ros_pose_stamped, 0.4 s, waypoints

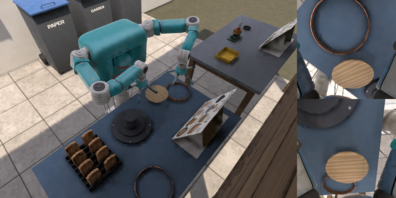R 332 -42 164, 0 -1 -100, -64 77 -1, 126, tips 0 -103 101, 102 0 103, 0 102 103, -102 0 103. L 415 249 157, 1 1 -100, 98 18 1, 126, tips 0 104 100, 104 0 100, 0 -104 100, -104 0 100. Base. Camera 972 -570 1067, -48 44 -76, 67 74 1
right_pose: {position: {x: 0.3318, y: -0.0422, z: 0.1637}, orientation: {x: 0.342, y: -0.940, z: 0.007, w: 0.001}}
right_gripper: {position: 0.1261}
right_thumb: {thumb_x: 0.0000, thumb_y: -0.1032, thumb_z: 0.1010}
right_index: {index_x: 0.1019, index_y: 0.0000, index_z: 0.1027}
right_middle: {middle_x: 0.0000, middle_y: 0.1019, middle_z: 0.1027}
right_ring: {ring_x: -0.1019, ring_y: 0.0000, ring_z: 0.1027}
left_pose: {position: {x: 0.4150, y: 0.2490, z: 0.1566}, orientation: {x: -0.640, y: -0.769, z: -0.005, w: 0.000}}
left_gripper: {position: 0.1261}
left_thumb: {thumb_x: 0.0000, thumb_y: 0.1039, thumb_z: 0.1005}
left_index: {index_x: 0.1039, index_y: 0.0000, index_z: 0.1004}
left_middle: {middle_x: 0.0000, middle_y: -0.1039, middle_z: 0.1004}
left_ring: {ring_x: -0.1039, ring_y: 0.0000, ring_z: 0.1005}
base: {forward: 0.0000, left: 0.0000, turn_left: 0.000}

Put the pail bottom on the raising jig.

right_pose: {position: {x: 0.3307, y: -0.0427, z: 0.0803}, orientation: {x: 0.343, y: -0.939, z: 0.006, w: -0.002}}
right_thumb: {thumb_x: 0.0000, thumb_y: -0.1047, thumb_z: 0.0988}
right_index: {index_x: 0.1050, index_y: 0.0000, index_z: 0.0983}
right_middle: {middle_x: 0.0000, middle_y: 0.1050, middle_z: 0.0983}
right_ring: {ring_x: -0.1050, ring_y: 0.0000, ring_z: 0.0983}
left_pose: {position: {x: 0.3689, y: 0.2534, z: 0.0811}, orientation: {x: -0.430, y: -0.903, z: -0.001, w: -0.002}}
left_thumb: {thumb_x: 0.0000, thumb_y: 0.1045, thumb_z: 0.0990}
left_index: {index_x: 0.1052, index_y: 0.0000, index_z: 0.0991}
left_middle: {middle_x: 0.0000, middle_y: -0.1052, middle_z: 0.0991}
left_ring: {ring_x: -0.1052, ring_y: 0.0000, ring_z: 0.0991}
base: {forward: 0.0002, left: 0.0000, turn_left: 0.001}
